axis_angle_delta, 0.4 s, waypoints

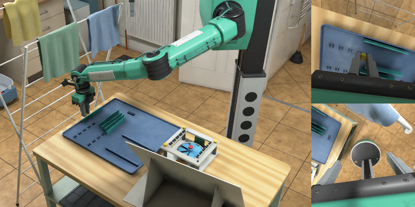R 500 -39 1297, 0 0 -100, 0 -100 0, 110. L 731 309 936, 1 0 -100, -56 -83 0, 15. Base. Camera 503 1781 2018, -5 -82 -58, -100 6 1

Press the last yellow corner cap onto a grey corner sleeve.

right position: 0.0 0.0 0.0; rotation: 0.22 -0.97 -0.12 0.1
left position: -6.4 4.6 2.9; rotation: 0.03 0.07 -1.00 5.2; gripper: 0.8
base: 0.0 0.0 0.0
